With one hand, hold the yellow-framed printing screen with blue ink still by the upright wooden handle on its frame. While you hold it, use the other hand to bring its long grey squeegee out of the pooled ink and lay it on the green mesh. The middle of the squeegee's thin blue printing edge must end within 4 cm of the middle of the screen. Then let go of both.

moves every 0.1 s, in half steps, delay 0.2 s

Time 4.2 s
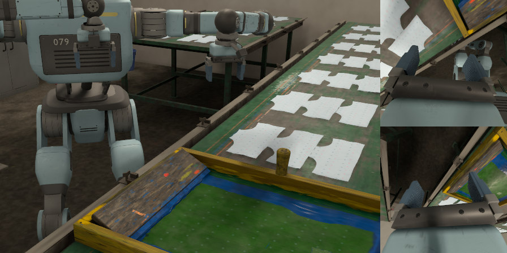C522 R427583566500600500598500522094e330538539 L528595577500600500402500478094e569562667

hold
R500504500 L500504500
R500514500e500514500 L500514500e500512500
R500526500e500526500 L500526500e500528500
R500536500e500536500 L500536500e500538500
R501546498e500542500 L500546500e500540500
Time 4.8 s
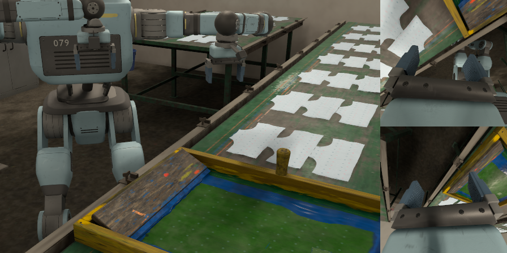C522 R427584566500600500598500522094e330539538 L528596577500600500402500478094e569563667

R500552500e501548498 L500552500e500544500
R500544500e500542500 L500542500e500540500
R500540500e500540500 L500540500e500540500
R500536500e500540500 L500538500e500540500
